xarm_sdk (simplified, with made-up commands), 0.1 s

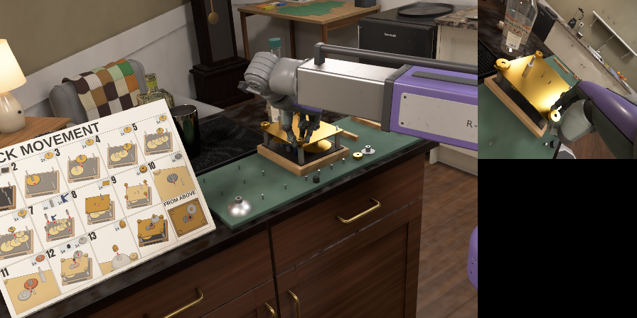R 607 322 101, 0 1 -100, 49 -87 -1, 17, tips 15 32 122, 24 64 123, 6 63 122, -8 29 66, -17 31 57. Base. Camera -411 626 599, 88 -13 -45, -21 -97 -12
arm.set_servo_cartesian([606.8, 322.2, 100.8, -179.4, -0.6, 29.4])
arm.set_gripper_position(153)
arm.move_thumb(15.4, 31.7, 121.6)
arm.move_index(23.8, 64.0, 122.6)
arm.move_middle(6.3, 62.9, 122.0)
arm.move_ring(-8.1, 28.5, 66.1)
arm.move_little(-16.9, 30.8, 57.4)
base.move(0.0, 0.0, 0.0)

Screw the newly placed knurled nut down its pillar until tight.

arm.set_servo_cartesian([607.4, 322.2, 101.8, -180.1, 0.4, 16.9])
arm.set_gripper_position(19)
arm.move_thumb(18.0, 49.8, 114.6)
arm.move_index(22.4, 55.3, 119.7)
arm.move_middle(5.8, 53.7, 118.2)
arm.move_ring(-8.1, 28.5, 63.2)
arm.move_little(-16.4, 31.0, 58.1)
